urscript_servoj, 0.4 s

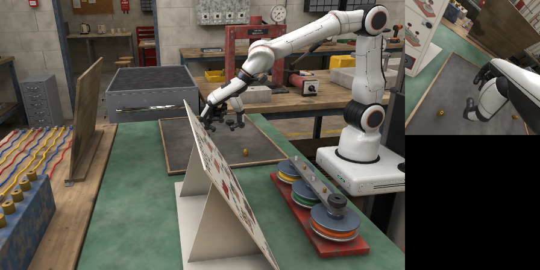R joints -6 2 108 -23 41 10, 640 54 88, -1 1 -100, 99 -11 -1, 29, tips 23 32 155, 23 101 157, 9 62 105, -14 57 94, -30 55 85. Torso joints 347. Base. Camera 854 1090 501, -12 -92 -37, -99 14 -3
servoj([-0.1009, 0.0281, 1.8825, -0.3975, 0.7127, 0.1694])
rq_move(201)
set_thumb([0.023, 0.032, 0.155])
set_index([0.023, 0.101, 0.157])
set_middle([0.009, 0.062, 0.105])
set_ring([-0.014, 0.057, 0.094])
set_little([-0.030, 0.055, 0.085])
set_torso([0.347])
set_base([0.000, 0.000, 0.0000])

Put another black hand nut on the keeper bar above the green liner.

servoj([0.1094, 0.1188, 1.8154, -0.1010, 0.6608, -0.2711])
rq_move(202)
set_index([0.022, 0.101, 0.157])
set_little([-0.030, 0.056, 0.084])
set_base([0.000, 0.000, -0.0004])
